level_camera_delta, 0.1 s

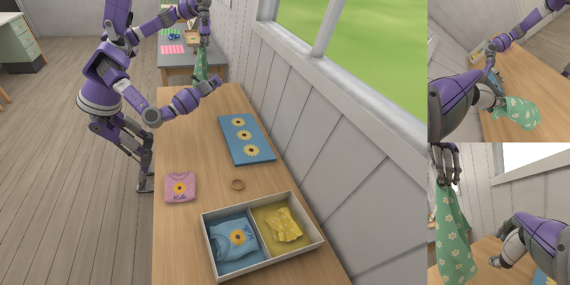R 7 600 1118, -17 66 73, 79 -35 50, 43, tips 15 17 124, 21 76 125, 4 76 125, -13 77 122. L -53 426 1276, -3 98 17, -15 -18 97, 0, tips 19 -47 125, 25 -56 127, 5 -46 125, -12 -47 122. Base. Camera 841, 3 70 71, 100 -4 0

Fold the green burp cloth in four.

R512501510507496516501t500500500 L500500500500500500501t500468483i494522490m500509495r500500500 B500500500
